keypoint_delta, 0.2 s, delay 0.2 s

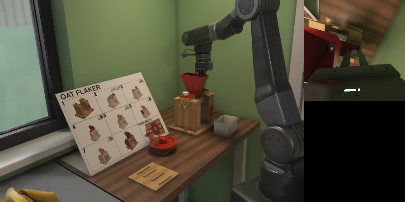R 220 322 1234, 0 100 1, 35 -1 94, 24. Base. Camera 503, -1 30 95, 100 5 0

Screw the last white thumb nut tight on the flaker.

R500500500495500486505500514 B500500500
